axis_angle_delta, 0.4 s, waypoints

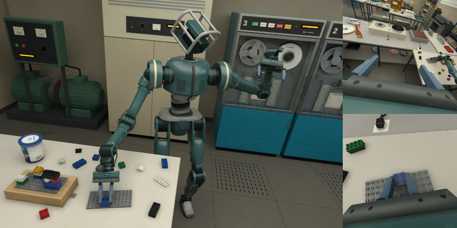R 592 -477 32, 64 -5 -76, -7 -100 1, 30. L 330 356 513, 80 -42 -43, -45 -89 3, 110. Base. Camera 1333 -388 818, -87 20 -44, 19 98 7

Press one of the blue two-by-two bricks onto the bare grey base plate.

right position: 0.0 0.0 -1.3; rotation: 0.35 0.93 -0.08 0.9; gripper: 0.0
left position: 0.0 0.0 0.0
